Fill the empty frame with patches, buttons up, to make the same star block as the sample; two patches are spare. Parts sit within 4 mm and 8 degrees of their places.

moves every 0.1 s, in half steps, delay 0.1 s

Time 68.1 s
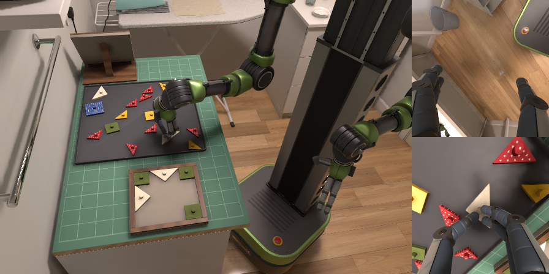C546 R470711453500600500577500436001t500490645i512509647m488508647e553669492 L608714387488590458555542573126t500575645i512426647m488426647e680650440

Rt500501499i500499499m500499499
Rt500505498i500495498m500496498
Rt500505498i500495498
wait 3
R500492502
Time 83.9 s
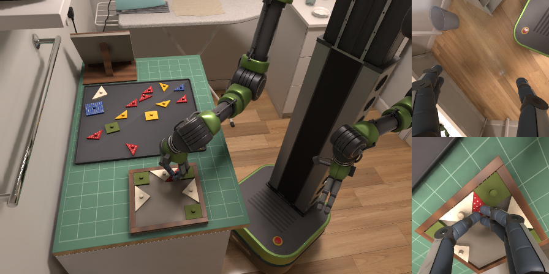C546 R482709403500600500592500461003t500489645i512510647m488509647e543664470 L608714387488590458555541573126t500575645i512426647m488426647e680650440

hold
hold
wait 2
R502488502
R500476502
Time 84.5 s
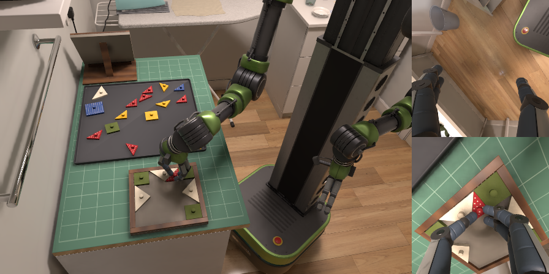C546 R482709403500600500592500461010t500486646i512513646m488512647e543664469 L608714387488590458555541573126t500575645i512426647m488426647e680650440

R495462507
R485456515500504500500
R465456532500510500500
R445460551500518500500
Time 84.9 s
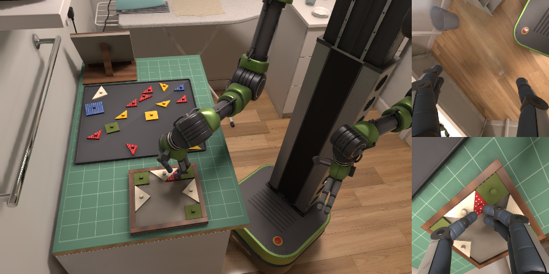C546 R480704405500600500592500460010t500486646i512513646m488512647e542663469 L608714387488590458555541573126t500575645i512426647m488426647e680650440

R418472574500524500500
R401480591500530500500
R387490602500534500500
R381494607500536500500
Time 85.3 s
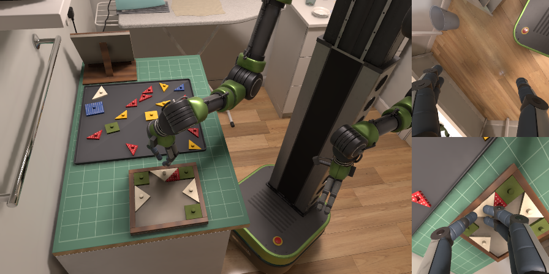C546 R468699416500600500586500448010t500486646i512513646m488513647e536663471 L608714387488590458555541573126t500575645i512426647m488426647e680650440

R379498609500536500500
R379500611502534500500
R377508611502534502500
R379516611502532502500
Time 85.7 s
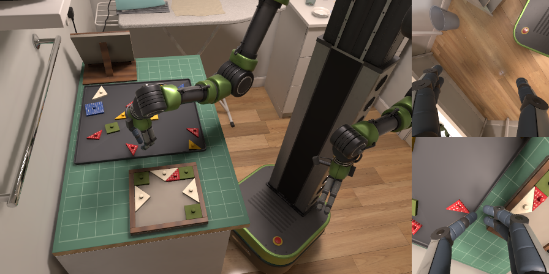C546 R448699432501600500574499433010t500486646i512513646m488513647e527660472 L608714387488590458555541573126t500575645i512426647m488426647e680650440

R381526609502532502500
R386530604500528502500
R396530594500524502500
R409528582500520502500
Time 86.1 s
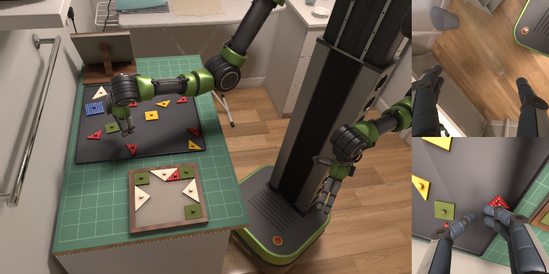C546 R429703449501600500562499421010t500486646i512513646m488513647e515655475 L608714387488590458555541573126t500575645i512426647m488426647e680650440

R428524566502516502500
R448518549502512502500
R467512532502508502500
R482508519
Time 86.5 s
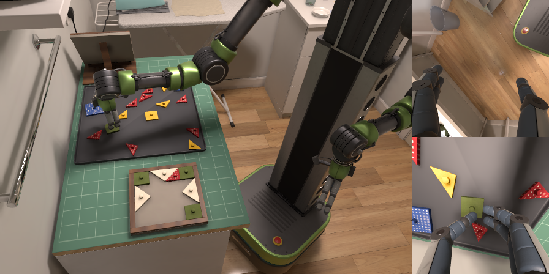C546 R418707460501600500555500416010t500486646i512513646m488513647e507651476 L608714387488590458555541573126t500575645i512426647m488426647e680650440

hold
R497502504500502500500
hold
hold
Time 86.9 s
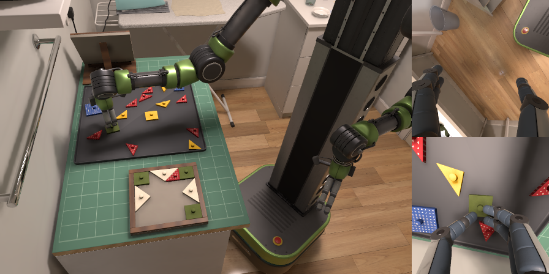C546 R416708461500600500553500415010t500486646i512513646m488513647e506650476 L608714387488590458555542573126t500575645i512426647m488426647e680650440

hold
hold
R504504501
R504512501
R506516501
